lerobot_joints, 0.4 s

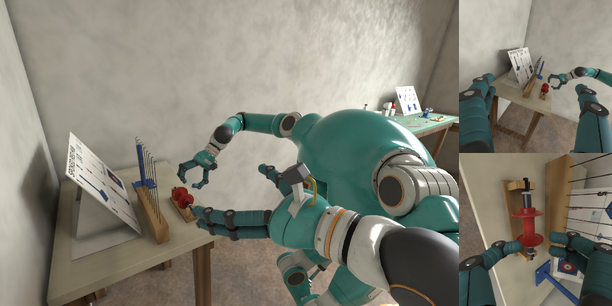R joints 62 83 -30 135 52 -66 52, 525 -217 92, 63 22 -75, 70 27 67, 38, tips 0 -28 129, 12 27 130, -12 27 130. L joints 35 57 40 128 -68 64 -96, 450 239 329, 51 -85 -11, -82 -52 21, 126, tips 0 75 145, 12 -74 147, -12 -74 147. Torso joints 326. Base. Camera 534 548 525, -20 -91 -37, -98 21 2
{"right_j1.pos": 61.6, "right_j2.pos": 82.9, "right_j3.pos": -30.2, "right_j4.pos": 135.4, "right_j5.pos": 52.0, "right_j6.pos": -65.7, "right_j7.pos": 51.5, "right_grip.pos": 30, "right_thumb_x.pos": 0.0, "right_thumb_y.pos": -28.3, "right_thumb_z.pos": 129.4, "right_index_x.pos": 11.5, "right_index_y.pos": 26.9, "right_index_z.pos": 130.4, "right_middle_x.pos": -11.5, "right_middle_y.pos": 26.9, "right_middle_z.pos": 130.4, "left_j1.pos": 35.5, "left_j2.pos": 57.3, "left_j3.pos": 40.2, "left_j4.pos": 128.4, "left_j5.pos": -68.4, "left_j6.pos": 64.0, "left_j7.pos": -95.8, "left_grip.pos": 100, "left_thumb_x.pos": 0.0, "left_thumb_y.pos": 75.1, "left_thumb_z.pos": 145.4, "left_index_x.pos": 11.5, "left_index_y.pos": -74.1, "left_index_z.pos": 146.5, "left_middle_x.pos": -11.5, "left_middle_y.pos": -74.1, "left_middle_z.pos": 146.5, "t1.pos": 325.9, "forward.pos": 0.0, "left.pos": 0.0, "turn_left.pos": 0.0}

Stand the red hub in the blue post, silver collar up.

{"right_j1.pos": 62.1, "right_j2.pos": 82.7, "right_j3.pos": -30.7, "right_j4.pos": 135.2, "right_j5.pos": 52.5, "right_j6.pos": -66.6, "right_j7.pos": 52.2, "right_grip.pos": 30, "right_thumb_x.pos": 0.0, "right_thumb_y.pos": -28.7, "right_thumb_z.pos": 129.4, "right_index_x.pos": 11.5, "right_index_y.pos": 26.8, "right_index_z.pos": 130.4, "right_middle_x.pos": -11.5, "right_middle_y.pos": 26.8, "right_middle_z.pos": 130.4, "left_j1.pos": 35.4, "left_j2.pos": 57.2, "left_j3.pos": 40.1, "left_j4.pos": 128.4, "left_j5.pos": -68.5, "left_j6.pos": 64.0, "left_j7.pos": -95.9, "left_grip.pos": 100, "left_thumb_x.pos": 0.0, "left_thumb_y.pos": 75.2, "left_thumb_z.pos": 145.4, "left_index_x.pos": 11.5, "left_index_y.pos": -74.1, "left_index_z.pos": 146.5, "left_middle_x.pos": -11.5, "left_middle_y.pos": -74.1, "left_middle_z.pos": 146.5, "t1.pos": 326.8, "forward.pos": 0.0, "left.pos": -0.2, "turn_left.pos": 0.0}
